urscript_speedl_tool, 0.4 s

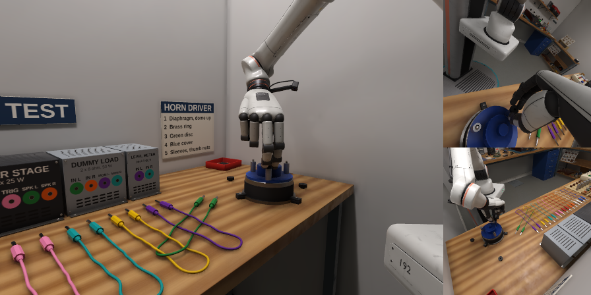R 124 123 633, 0 100 0, -4 0 -100, 17, tips 21 46 177, 34 85 178, 9 85 177, -14 61 79, -31 59 72. Base. Camera 1038, 0 14 99, 100 0 0

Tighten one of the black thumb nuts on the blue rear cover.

speedl(in_tool([0.000, 0.000, 0.003, -0.01, 0.00, -1.75]), a=5)
rq_move(210)
set_thumb([-0.001, -0.015, 0.001])
set_index([0.000, 0.011, 0.001])
set_middle([0.000, 0.013, 0.001])
set_ring([0.000, 0.000, 0.000])
set_little([0.000, 0.000, 0.000])
set_base([0.000, 0.000, 0.000])
